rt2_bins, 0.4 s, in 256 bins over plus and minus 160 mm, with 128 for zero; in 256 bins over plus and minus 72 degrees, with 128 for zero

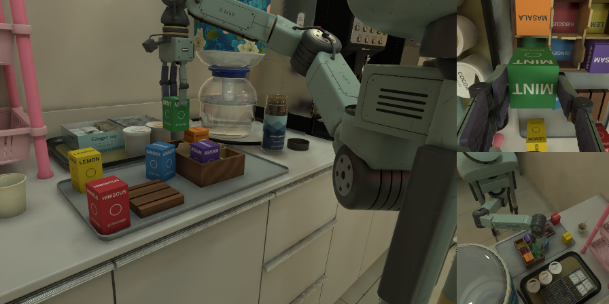R 730 111 193, 0 0 -100, -99 -10 0, 51. Base. Camera 7 464 320, 76 -56 -33, -58 -81 5

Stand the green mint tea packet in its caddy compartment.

0 128 126 128 128 128 128 149 128 128 128
